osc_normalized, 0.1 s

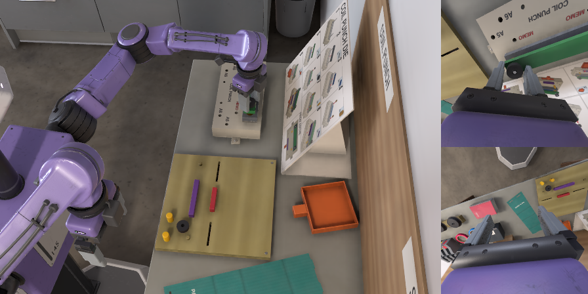R 346 -101 354, 0 1 -100, 1 100 1, 94. L 495 478 100, 0 0 -100, 42 91 0, 41. Base. Camera 677 -423 1148, -18 56 -81, 97 23 -6

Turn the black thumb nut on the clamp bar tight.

[0.000, 0.000, 0.000, 0.000, 0.000, 0.000, -1.00, 0.002, 0.000, -0.004, 0.001, -0.004, 0.345, 0.12, 0.000, 0.000, 0.000]
